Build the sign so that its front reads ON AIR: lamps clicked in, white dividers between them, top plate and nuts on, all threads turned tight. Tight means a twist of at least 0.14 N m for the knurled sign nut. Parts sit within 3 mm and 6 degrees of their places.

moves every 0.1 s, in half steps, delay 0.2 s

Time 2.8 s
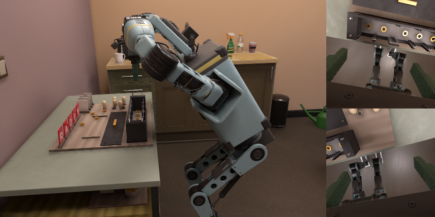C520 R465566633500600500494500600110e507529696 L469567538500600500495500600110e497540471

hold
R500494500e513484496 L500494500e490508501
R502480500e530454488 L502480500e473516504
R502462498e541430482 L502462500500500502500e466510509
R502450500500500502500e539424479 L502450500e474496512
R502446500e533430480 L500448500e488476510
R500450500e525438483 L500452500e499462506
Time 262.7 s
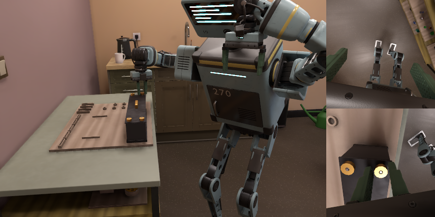C520 R467607605500600500582500557027e494573675 L566550474500600500421500561110e630531449

R500500500500390500500
R500500500500390500500
R500500500500388500500
R500500500500388500500e498500498
R500500500500388500500
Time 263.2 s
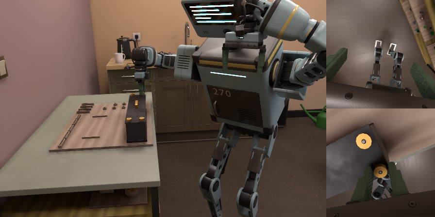C520 R467607605500600500492501600027e494575674 L566550474500600500421500561110e630531449

R500500500500390500500
R500500500500388502500
R500500500500388502500e502502502
R500500500500388500500
R500498498500388500500
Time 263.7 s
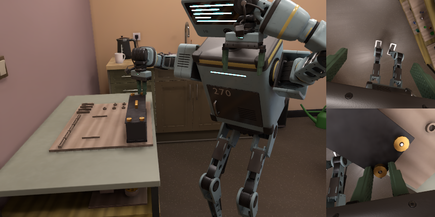C520 R467607605500600499409500542027e494575674 L566550474500600500421500561110e630531449

R500498498500386500500
R500500500500390500500e498502498
R500500500500388500500
R500500500500388502500
R500500500500396502500
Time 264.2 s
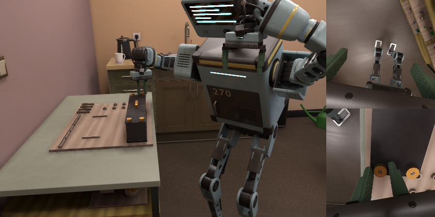C520 R467607605501600500418500443027e493577673 L566550474500600500421500561110e630531449

R500500500500436500500
R500502500500478500500
R500500500500496500500
R500500500500500500473
hold
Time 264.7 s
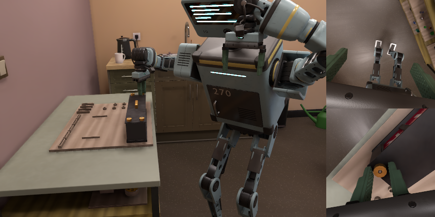C520 R467607605500600500456500410027e493578673 L566550474500600500421500561110e630531449

hold
hold
R500500500500508500500e502496502
R500500500500546500500e502494502
R500500500500588500500
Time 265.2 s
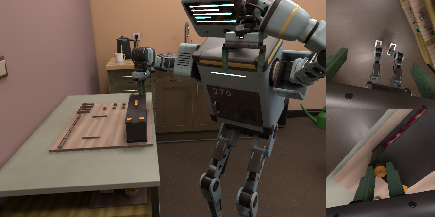C520 R467607605500600500454500411021e493578673 L566550474500600500421500561110e630531449

R500500500500608500500e502494502
R500500500500612500500
R500500500500612500500
R500500500500612500500e502492502
R500500500500612500500
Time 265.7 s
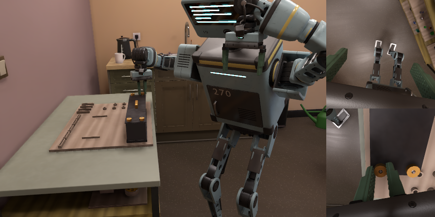C520 R467607605500600500401500485021e493577674 L566550474500600500421500561110e630532449

R500500500500610498500
R500500500500610498500e501492504
R500500500500612500500
R500500500500614500500
R500500500500612500500
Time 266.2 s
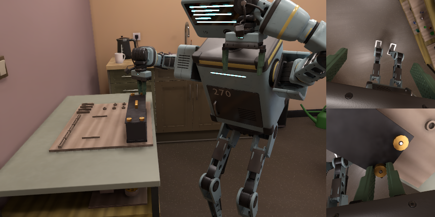C520 R467607605500600500438500578021e493575674 L566550474500600500421500561110e630532449

R500500500500610500500e502492502
R498500500498612500500
R500500500498612500500
R500500500500612500500e501492504
R500500500500612500500
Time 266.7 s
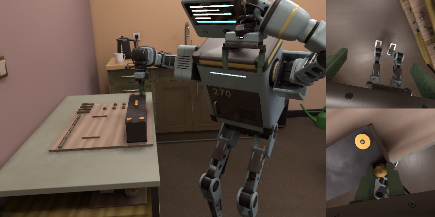C520 R467607605500600500537500593021e494574674 L566550474500600500421500561110e630532449

R500500500500612500500
R498500500500612500500
R498500500500606500500e502494500
R500500500500564500500
R500500500500524500500
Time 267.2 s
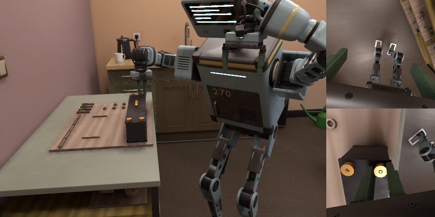C520 R467607605500600500599500516021e494572675 L566550474500600500421500561110e630532449

hold
hold
R498500500500498500510
R498500500500498500506
R500500500500492500500
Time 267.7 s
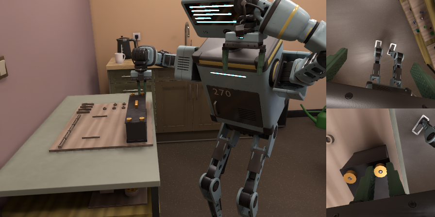C520 R467607605500600500600500506029e494572675 L566550474500600500421500561110e630532449

R502500500500454500500
R502500500500412500500
R500500500500392500500e500502500
R498500500500390500500
R500502500500388500500
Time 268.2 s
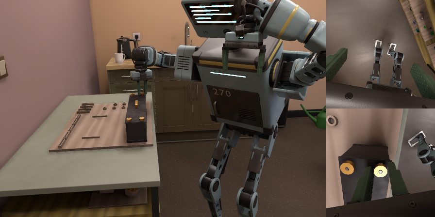C520 R467607605500600500582500557027e494573675 L566550474500600500421500561110e630531449

R500502500500388500500
R500500500500386500500e498502498
R500498500500388500500
R500500500500388500500
R500500500500388500500
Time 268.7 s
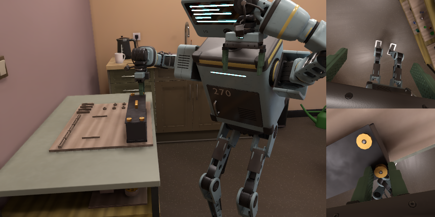C520 R467607605500600500492500600027e494574674 L566550474500600500421500561110e630531449

R500500500500388500500e500502502
R500500500500388500500
R500500500500388500500
R500498500500388502500
R500500500500388502500e500502498
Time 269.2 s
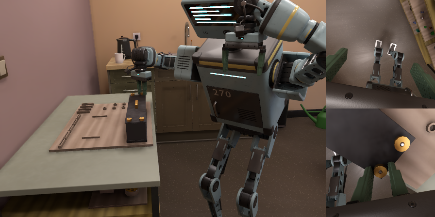C520 R467607605501600499409501542027e493576674 L566550474500600500421500561110e630532449

R500500500500388500500
R500502500500388500500
R500502500500390500500e498504498
R500500500500388502500
R500500500500390502500
